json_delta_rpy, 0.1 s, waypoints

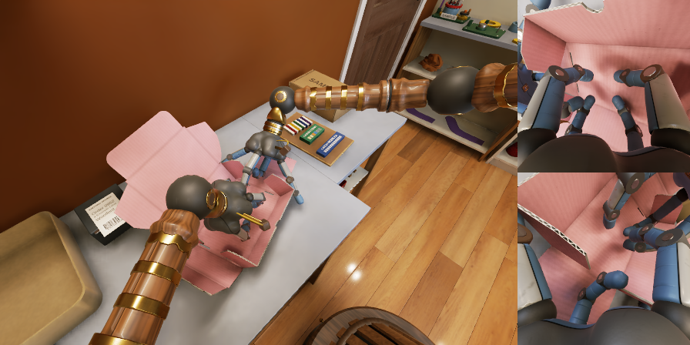R 694 -69 22, -20 71 -68, 96 27 0, 195, tips 0 -151 153, 72 0 179, 0 133 165, 26 0 113. L 659 11 34, 13 -47 -87, -85 40 -35, 58, tips 0 38 178, 39 0 179, 0 -39 179, -40 -1 179. Base. Camera 379 229 623, 44 -46 -77, -73 -68 -1

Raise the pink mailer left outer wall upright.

{"right": {"position": {"x": -1.6, "y": 2.4, "z": -2.0}, "rotation": {"roll": -0.6, "pitch": 0.1, "yaw": 0.5}, "thumb": {"thumb_x": 0.0, "thumb_y": 31.4, "thumb_z": 22.3}, "index": {"index_x": -0.1, "index_y": 0.0, "index_z": -0.1}, "middle": {"middle_x": 0.0, "middle_y": -12.0, "middle_z": 7.0}, "ring": {"ring_x": 0.0, "ring_y": -0.5, "ring_z": 0.1}}, "left": {"position": {"x": -1.2, "y": 0.5, "z": -8.3}, "rotation": {"roll": -0.3, "pitch": -0.3, "yaw": -0.1}, "grip": 0.37, "thumb": {"thumb_x": 0.0, "thumb_y": 15.3, "thumb_z": 5.0}, "index": {"index_x": 0.4, "index_y": 0.0, "index_z": 0.1}, "middle": {"middle_x": 0.0, "middle_y": -0.3, "middle_z": 0.1}, "ring": {"ring_x": -9.0, "ring_y": 1.0, "ring_z": 3.0}}, "base": {"forward": 0.0, "left": -0.1, "turn_left": 0.0}}
